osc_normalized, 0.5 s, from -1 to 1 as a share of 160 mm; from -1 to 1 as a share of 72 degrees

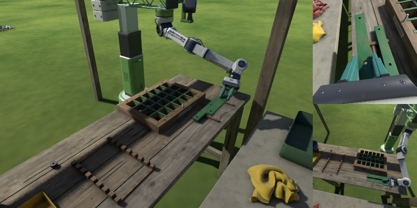R 1015 -281 108, 0 -76 -65, -100 -1 0, 38. Base. Camera 1410 -1368 748, -56 64 -53, 76 64 -2

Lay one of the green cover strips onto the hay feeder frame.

[-0.002, 0.005, 0.171, 0.000, 0.000, 0.000, 1.00, 0.000, 0.000, 0.000]
